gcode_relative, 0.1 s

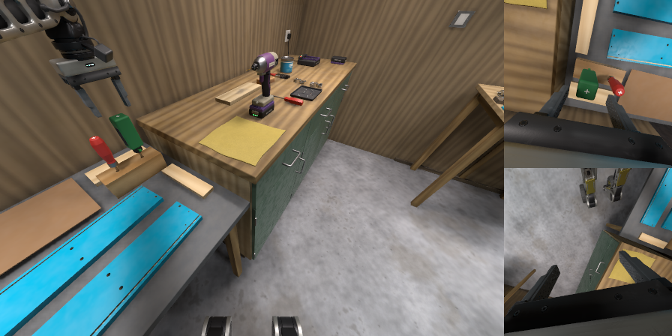R 347 -206 488, 0 0 -100, 0 100 0, 110. L 584 396 257, 1 0 -100, -83 56 -1, 70. Base. Head 0 44. Camera 122 0 463, 72 0 -70, 0 -100 0

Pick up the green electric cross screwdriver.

T2 G91 G1 X0.9 Y0.1 Z-7.1 A0.0 B0.0 C-0.5 S69.9
